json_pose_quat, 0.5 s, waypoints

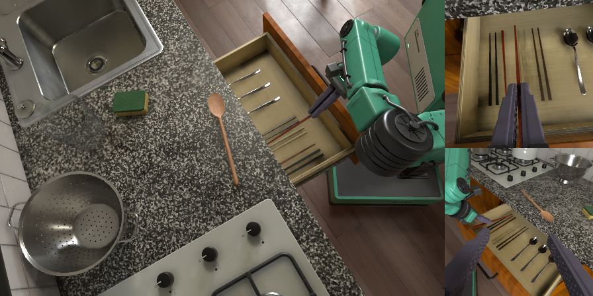R 406 -210 417, 27 84 -48, 96 -29 3, 80. L 369 75 158, 53 30 -79, 49 -87 0, 5. Camera 484 466 970, 15 -33 -93, -99 -4 -15
{"right": {"position": [0.406, -0.210, 0.417], "rotation": [0.294, -0.685, -0.518, -0.419], "gripper": 0.080}, "left": {"position": [0.369, 0.075, 0.158], "rotation": [0.083, -0.915, -0.242, -0.312], "gripper": 0.005}}

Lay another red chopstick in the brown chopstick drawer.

{"left": {"position": [0.427, 0.127, 0.078], "rotation": [0.081, -0.916, -0.246, -0.305], "gripper": 0.000}}
